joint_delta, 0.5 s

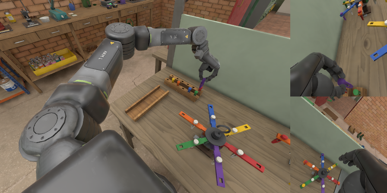R joints 118 53 -61 98 -93 112 -138, 416 -286 510, 0 0 -100, 100 0 0, 96, tips 15 -12 123, 21 106 124, 4 106 125, -13 107 122, -28 104 102. L joints 98 38 -101 69 -62 53 145, 600 174 189, 0 0 -100, -52 85 0, 10, tips 14 -33 124, 24 -58 125, 7 -59 125, -10 -41 57, -21 -41 52. Torso joints 320. Base. Head 45 48. Camera 59 55 588, 45 47 -75, 71 -71 -2

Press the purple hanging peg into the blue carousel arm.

L488438554550553593348490t501487496i498507497m500507497r499499499l500499499 B500500500 E499500
